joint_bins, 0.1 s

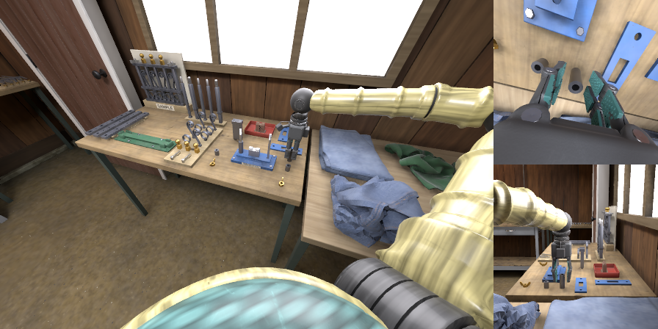R joints 146 69 33 118 -76 -80 -12, 605 -437 52, 0 0 -100, 76 -65 0, 44. Torso joints 460. Base. Head -21 42. Camera 128 -32 515, 69 -27 -67, -37 -93 0

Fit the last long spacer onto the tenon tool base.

128 128 128 128 128 128 127 16 128 128 128 128 128 128
